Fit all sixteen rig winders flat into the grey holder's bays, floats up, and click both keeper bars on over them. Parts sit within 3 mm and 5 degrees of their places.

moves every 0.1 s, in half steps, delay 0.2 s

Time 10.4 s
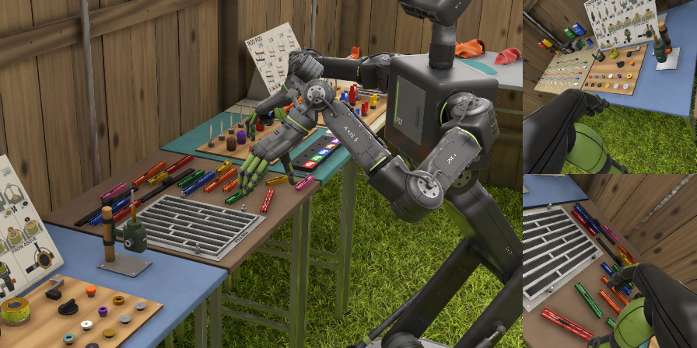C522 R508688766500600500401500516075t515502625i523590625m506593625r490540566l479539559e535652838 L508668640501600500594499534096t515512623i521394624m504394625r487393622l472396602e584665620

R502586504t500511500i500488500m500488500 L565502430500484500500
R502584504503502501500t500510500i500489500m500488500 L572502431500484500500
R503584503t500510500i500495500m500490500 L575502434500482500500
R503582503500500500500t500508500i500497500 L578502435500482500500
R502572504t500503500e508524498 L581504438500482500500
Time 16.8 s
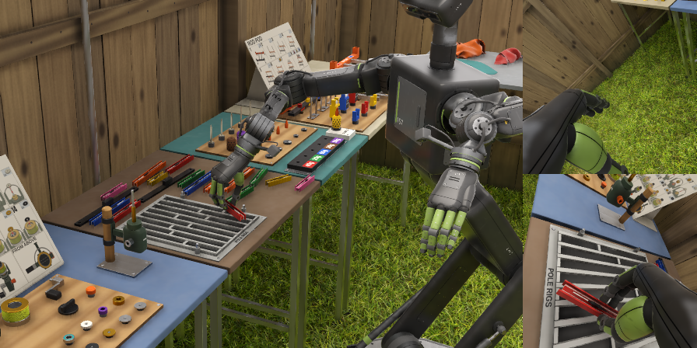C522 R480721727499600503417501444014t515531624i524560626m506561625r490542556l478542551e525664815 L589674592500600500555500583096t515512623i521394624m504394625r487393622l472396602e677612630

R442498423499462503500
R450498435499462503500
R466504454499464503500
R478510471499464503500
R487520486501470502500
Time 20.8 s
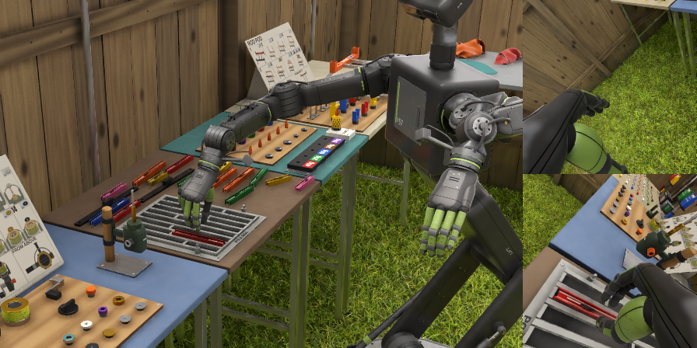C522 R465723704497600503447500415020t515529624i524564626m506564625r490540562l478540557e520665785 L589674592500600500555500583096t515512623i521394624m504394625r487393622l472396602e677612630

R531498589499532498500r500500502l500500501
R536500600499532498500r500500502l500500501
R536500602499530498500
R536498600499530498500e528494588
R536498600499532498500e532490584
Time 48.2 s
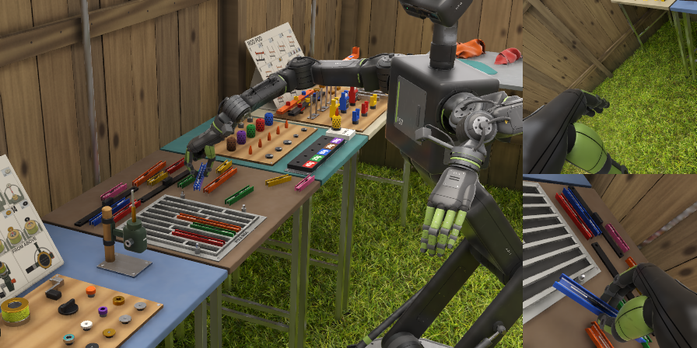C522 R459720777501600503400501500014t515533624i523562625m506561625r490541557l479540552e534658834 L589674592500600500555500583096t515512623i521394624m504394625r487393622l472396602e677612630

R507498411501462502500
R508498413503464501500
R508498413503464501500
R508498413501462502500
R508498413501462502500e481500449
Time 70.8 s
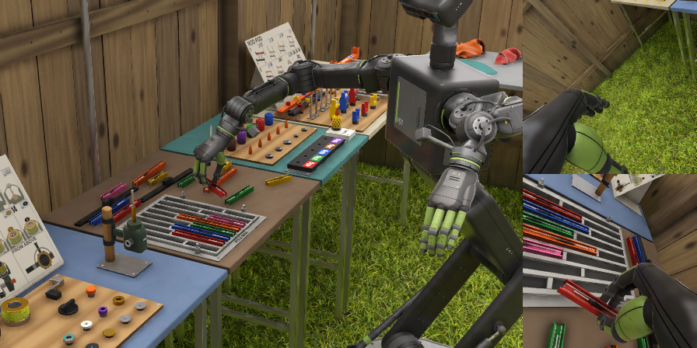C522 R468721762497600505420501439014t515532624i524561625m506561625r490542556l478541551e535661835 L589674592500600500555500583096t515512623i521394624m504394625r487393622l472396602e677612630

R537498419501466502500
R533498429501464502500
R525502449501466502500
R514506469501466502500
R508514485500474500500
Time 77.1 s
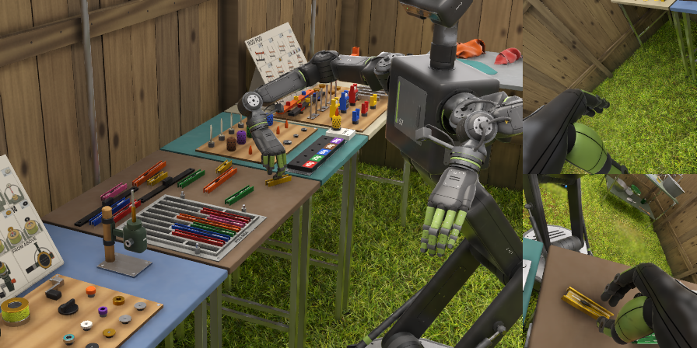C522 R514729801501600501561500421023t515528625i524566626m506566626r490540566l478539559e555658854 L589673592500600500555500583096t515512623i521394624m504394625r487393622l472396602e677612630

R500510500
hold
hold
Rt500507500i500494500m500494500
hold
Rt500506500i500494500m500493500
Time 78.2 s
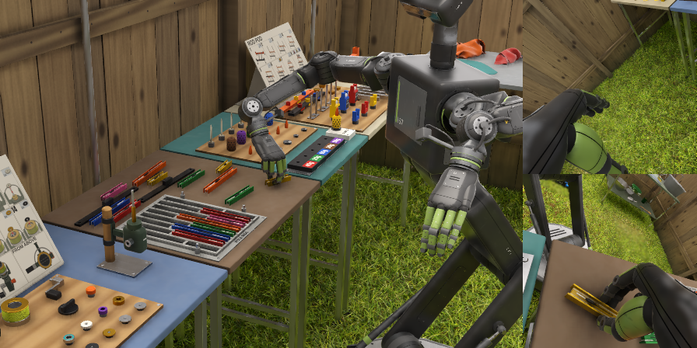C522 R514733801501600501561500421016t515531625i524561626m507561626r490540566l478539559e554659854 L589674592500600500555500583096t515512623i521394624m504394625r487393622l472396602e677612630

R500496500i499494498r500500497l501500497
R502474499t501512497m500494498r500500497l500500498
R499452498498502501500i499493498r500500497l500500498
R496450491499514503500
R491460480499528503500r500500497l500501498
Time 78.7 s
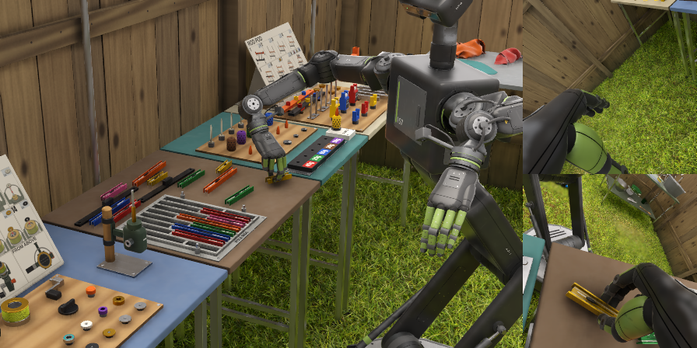C522 R514729801501600500561500421014t515533624i524561625m506561625r490540561l479539555e554658854 L589673592500600500555500583096t515512623i521394624m504394625r487393622l472396602e677612630

R482470462497536503500
R475480446497538503500
R464490426497536503500t501512496i499494498r500501498l500501498
R457496412499536503500
R454498405500536504500
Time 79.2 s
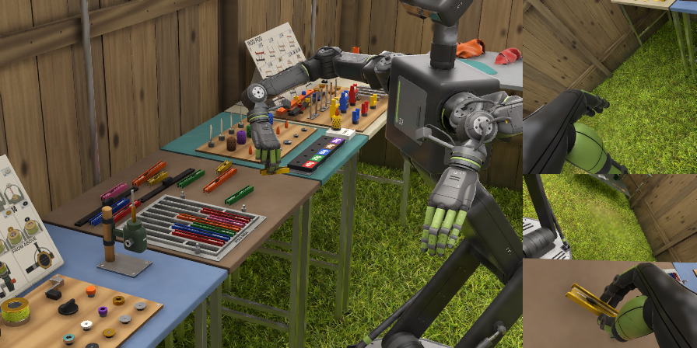C522 R509721791498600499537500407014t515532625i524561625m506561626r491540558l479540553e556655856 L589673592500600500555500583096t515512623i521394624m504394625r487393622l472396602e677612630

R455498404498536505500r499501499l500501499
R458498405498536505500e455510459
R456498406500536504500
R456498406500536504500r500502500
R457500407500536504500
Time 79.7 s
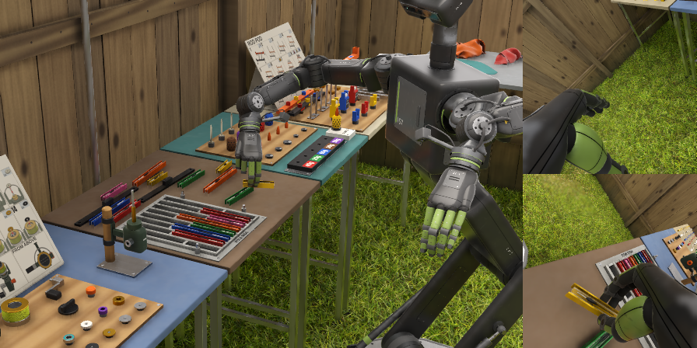C522 R497721766494600501504501400014t515533624i524561625m506561626r490541556l478542551e545660846 L589674592500600500555500583096t515512623i521394624m504394625r487393622l472396602e677612630

R463500420500536504500
R471500437500538504500
R481504458502538504500
R488508475502534504500
R495518489502520504500
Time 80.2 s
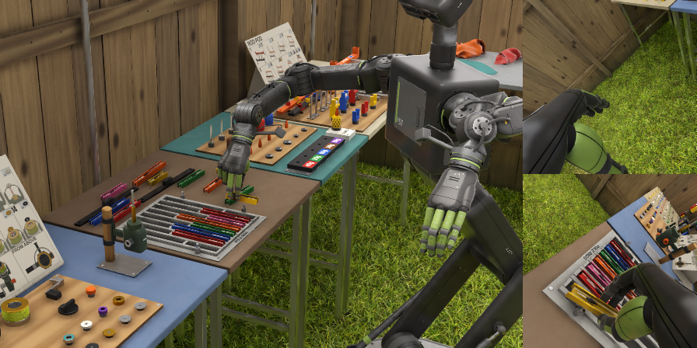C522 R486721744492600504470501405014t515533624i524561625m506561626r490543556l478542551e533663832 L589674592500600500555500583096t515512623i521394624m504394625r487393622l472396602e677612630

R499526498
R499518503498502501500
hold
R502498504500500500500
hold
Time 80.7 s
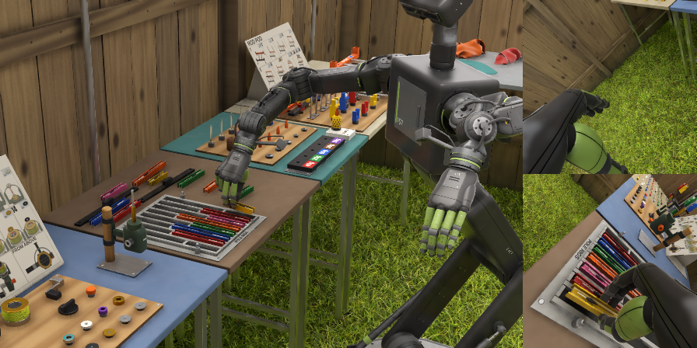C522 R485726742491599505458501409014t515533624i524561625m506561626r490543556l478542551e532665828 L589674592500600500555500583096t515512623i521394624m504394625r487393622l472396602e677612630

R501500502
R502508504
R503514503
R503514503
R503514501
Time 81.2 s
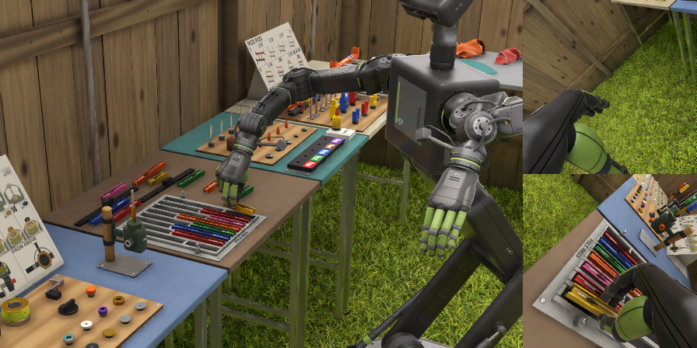C522 R485727742491599506458501409014t515533624i524561625m506561626r490543556l478542551e532666829 L589674592500600500555500583096t515512623i521394624m504394625r487393622l472396602e677612630

R504512500
R508508498e499500498
Re497494497
hold
hold
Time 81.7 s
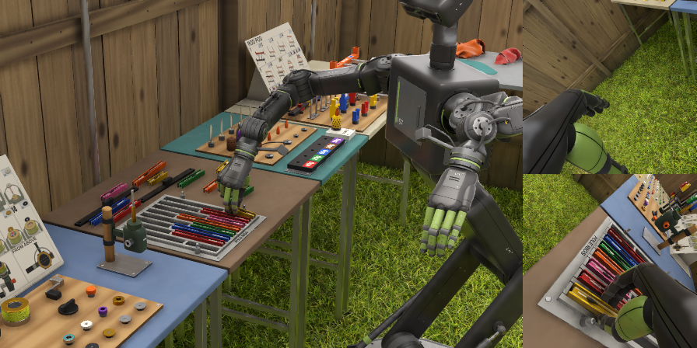C522 R486730742491599506458501409014t514533624i524561625m506561626r490543556l478542551e532667828 L589674592500600500555500583096t515512623i521394624m504394625r487393622l472396602e677612630

hold
Rt501506499i500497500m500497499
Rt501500500i500499500m500499500
Rt500498500i500502500m500502500
Rt500498500i500503500m500503500
hold
Rt500499500i500501500
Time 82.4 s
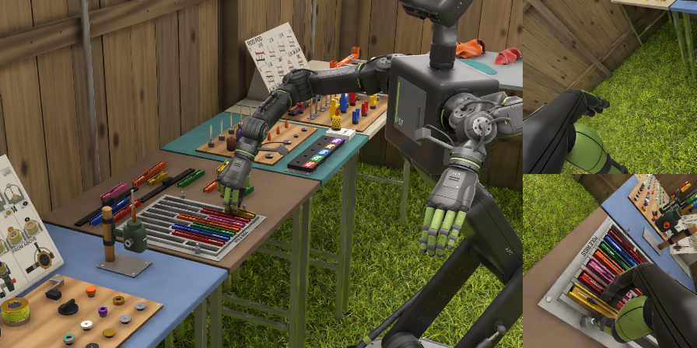C522 R486730742491599506458501409017t514531624i524563626m506563626r490543556l478542551e532666828 L589674592500600500555500583096t515512623i521394624m504394625r487393622l472396602e677612630

Rm500501500
Rr500499501l500499501
R501488502t501500500r500498504l500500503
R501468502m500500499r500499504l500499504
R498458505499510498500r500497504l501498506
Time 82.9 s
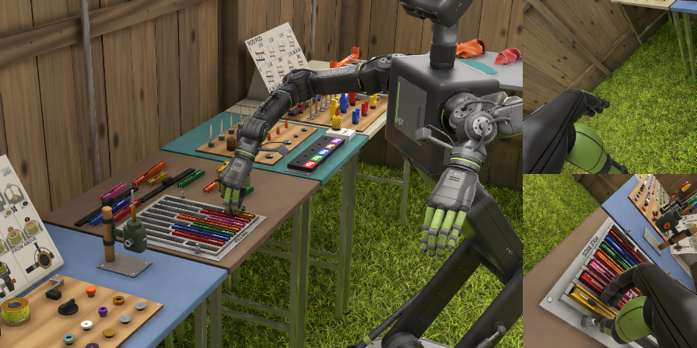C522 R486730742491599506458501409020t514530624i524564626m506565626r490542557l478542551e532666828 L589674592500600500555500583096t515512623i521394624m504394625r487393622l472396602e677612630

R497464512499524498500r500499505
R496478524497534499500r500500505l500500502
R493490536497538499500l500500502
R489498552498538496500r500500502
R486500564499538498500
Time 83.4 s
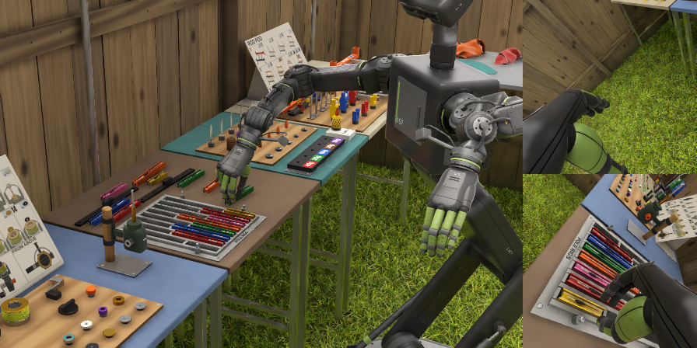C522 R485722745493600506441501419020t515530624i524564626m506565625r490540565l478540558e533664831 L589674592500600500555500583096t515512623i521394624m504394625r487393622l472396602e677612630

R484500574497538499500
R484498574497538499500l501499501
R484498574499536498500
R484500574499536498500
R483498572497538499500
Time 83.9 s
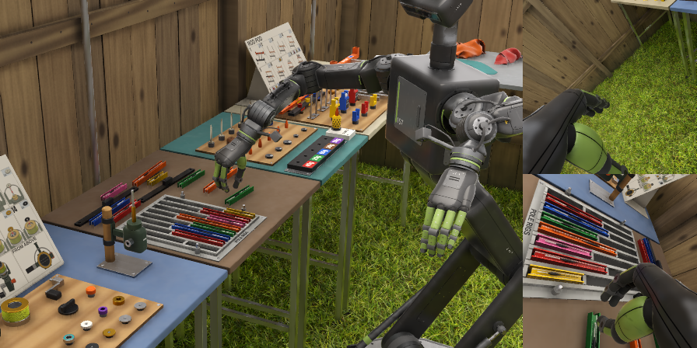C522 R481722763496600506417500445020t515530624i524564626m506565625r490540566l479539560e539663840 L589674592500600500555500583096t515512623i521394624m504394625r487393622l472396602e677612630

R484498574497538499500e520484524
R484500574497536499500
R484498574498536501500
R484498574498538501500
R483498572499538498500
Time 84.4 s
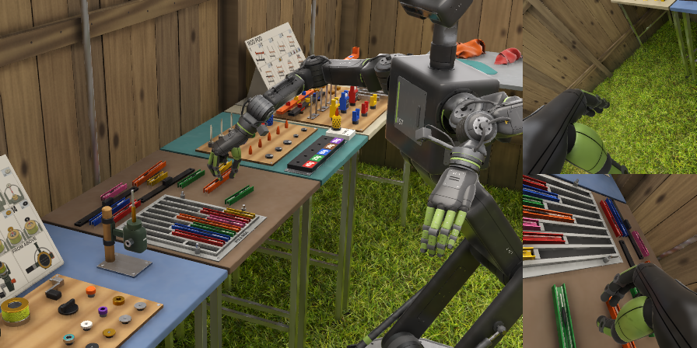C522 R477722783499600504403500477020t515530624i524564626m506565625r490540566l479539560e546660847 L589674592500600500555500583096t515512623i521394624m504394625r487393622l472396602e677612630

R485500567497538499500
R487498557498538501500
R491502542498538501500
R493512528498538501500
R496518515498536501500
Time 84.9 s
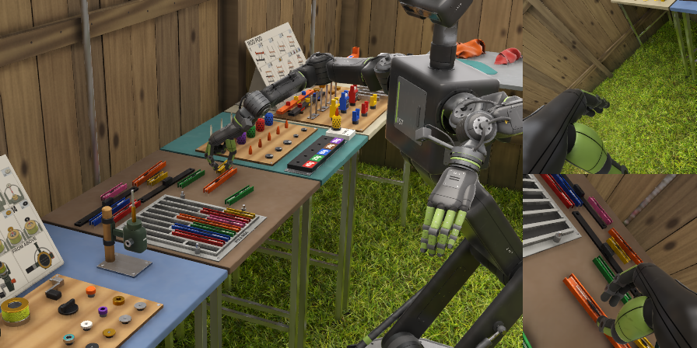C522 R473722800500600502401500513020t515530624i524564626m506565625r490540566l479539560e550659851 L589673592500600500555500583096t515512623i521394624m504394625r487393622l472396602e677612630

R500522504498536501500
R501518502500528500500
R500508500500514500500
R500500500
hold
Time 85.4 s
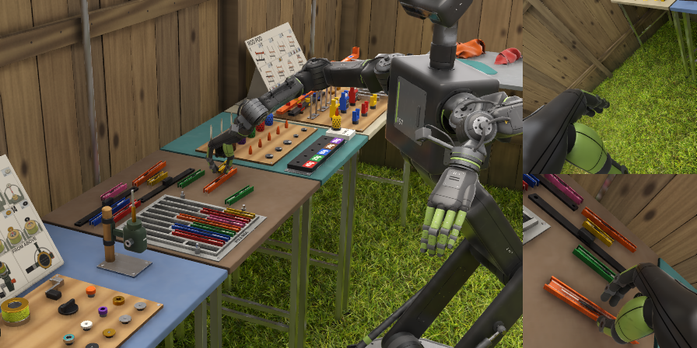C522 R473727803500600501409500542020t515530624i524564626m506565625r490540566l479539560e547663848 L589674592500600500555500583096t515512623i521394624m504394625r487393622l472396602e677612630

hold
hold
R500514500499498498500t500496500i500504500m500503500
R501528502
R501528502t500496500m500503500
R501520502
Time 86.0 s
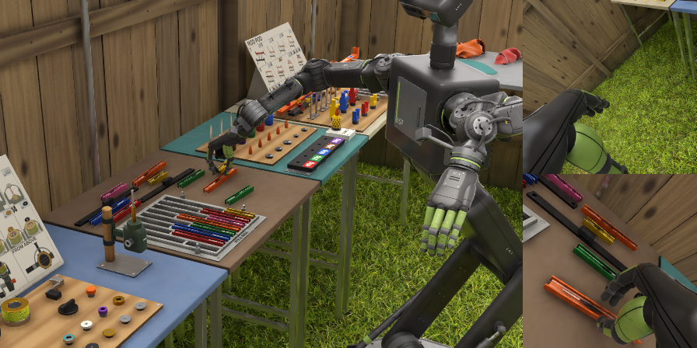C522 R473729803501600500409501542024t515528624i524566626m506566625r490540566l479539560e547663847 L589674592500600500555500583096t515512623i521394624m504394625r487393622l472396602e677612630

R501510502
Re497494499
hold
hold
Rt500506500i500494500m500495500
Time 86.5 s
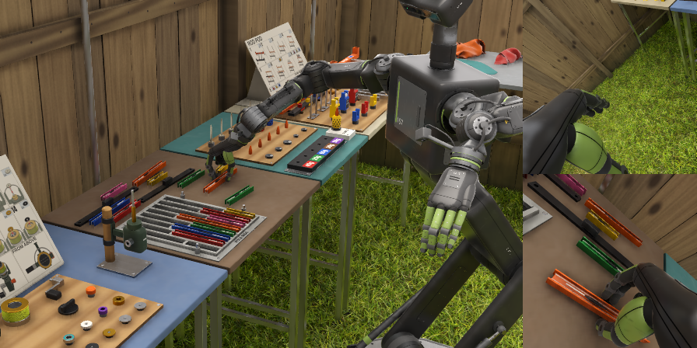C522 R473733803501600500409501542028t515525624i524568626m506568625r490540566l479539560e547664847 L589673592500600500555500583096t515512623i521394624m504394625r487393622l472396602e677612630

hold
Rt500506500i500493500m500495500
Rt500505500i500493500m500495500
R500498500t500505500m500495500
Rt500499500i500499499m500495500
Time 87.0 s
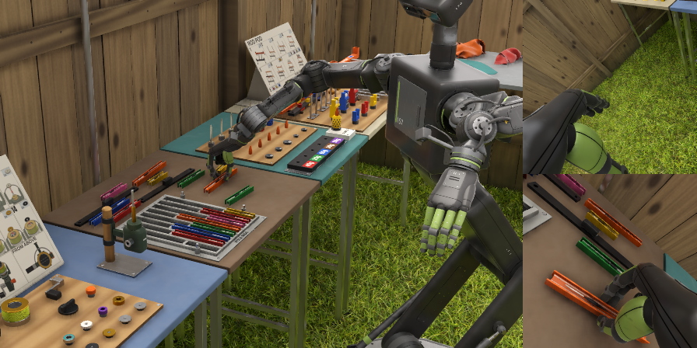C522 R473733803501600500409501542017t515531625i524562626m506563625r490540566l479539560e547664847 L589674592500600500555500583096t515512623i521394624m504394625r487393622l472396602e677612630

Rt501505498i499496498m500499499l500500499
R500500500t501510497i499494498m500498498r500500498l500501498
Rt502515496i499493498m499497498r500500497l500500497
Ri499492498m499495498r500500497l501500497
R500494500r500500497l501500497
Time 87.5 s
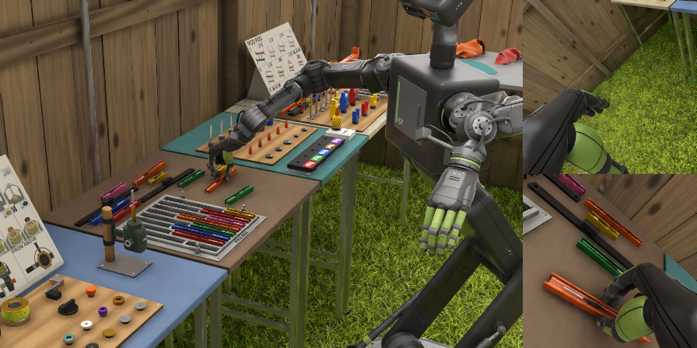C522 R473733803501600500409501542014t515531624i524560626m507561625r490540565l479539559e547664847 L589674592500600500555500583096t515512623i521394624m504394625r487393622l472396602e677612630

R500474500i498492498r500500497
R500452500500498500500r500500497l500500498
R498448496500484500500r500500497l500500498
R498458490500470500500
R493470481500464500500r500501497l500501498
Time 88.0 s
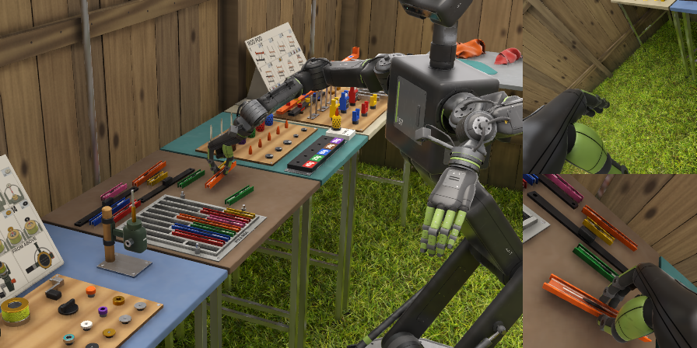C522 R472726803501600500408501540014t515532625i524559626m506561625r490540560l479539555e547662847 L589674592500600500555500583096t515512623i521394624m504394625r487393622l472396602e677612630

R488480470500462500500
R484490461500462500500
R483496453500462500500r499501499l500501499
R482498451501462502500
R482498451501462502500
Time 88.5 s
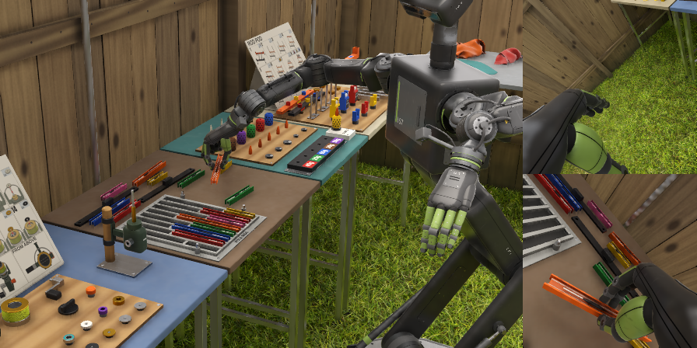C522 R470721795501600501400501507014t515532625i524559626m506561625r491541557l479540552e548660848 L589673592500600500555500583096t515512623i521394624m504394625r487393622l472396602e677612630

R484498450500462500500t501513496r500502499l500501499
R483498453500464500500
R483498453501464502500e475500474
R482498451501462502500e474498472
R482498451501462502500
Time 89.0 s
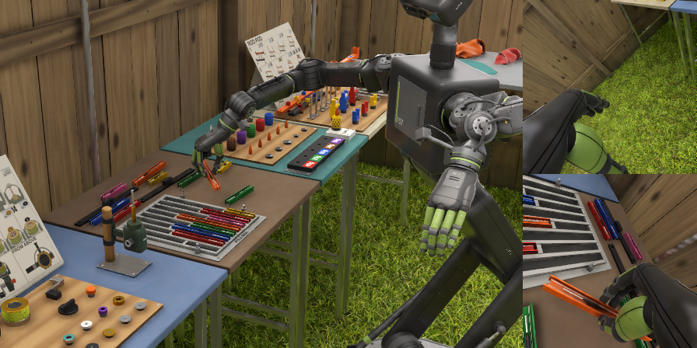C522 R464721782501600502404501472014t514532624i524559626m506561625r490543556l478542551e542662843 L589674592500600500555500583096t515512623i521394624m504394625r487393622l472396602e677612630

R483498453500464500500
R483498453500462500500
R483498453501462502500
R484498452501462502500
R483498453501464502500
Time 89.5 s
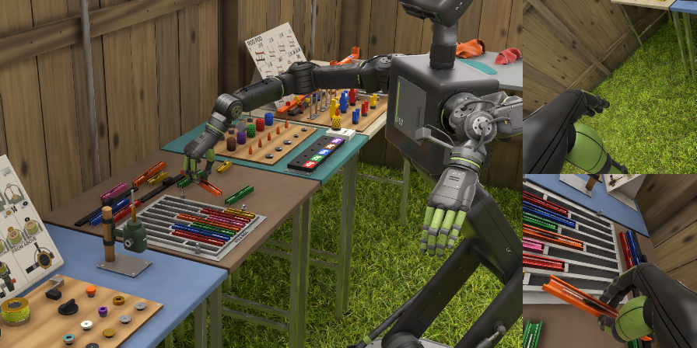C522 R459721768500600503420501440014t514532624i524559626m506561625r490543556l478542551e535662834 L589674592500600500555500583096t515512623i521394624m504394625r487393622l472396602e677612630

R485498458501464502500
R489500467501462502500
R493506479501462502500
R495514489501466502500
R498522496501478502500
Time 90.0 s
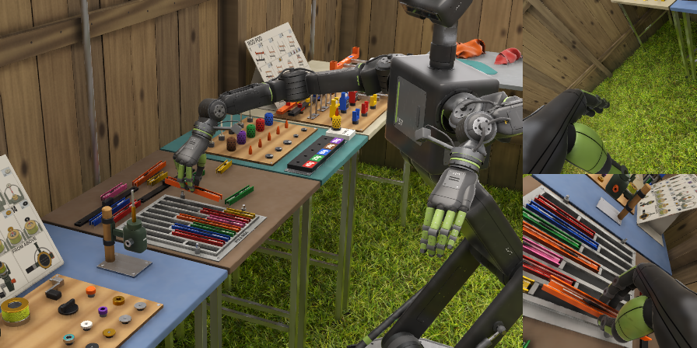C522 R455721757498600503446501416014t514532624i524559626m506561625r490543556l478542551e528665822 L589674592500600500555500583096t515512623i521394624m504394625r487393622l472396602e677612630

R501526502
R503518503500498500500t503512496
hold
hold
hold
